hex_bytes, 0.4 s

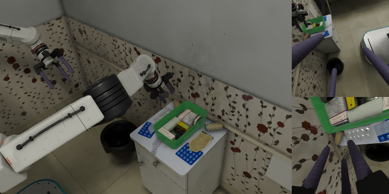R 18 773 926, 36 89 28, -25 38 -89, 56. L -447 640 938, 55 67 -50, -70 4 -71, 116. Camera 1430, -7 64 76, 99 10 0

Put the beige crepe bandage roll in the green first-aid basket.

7AD785ACA7ED808887850800800800800800800000
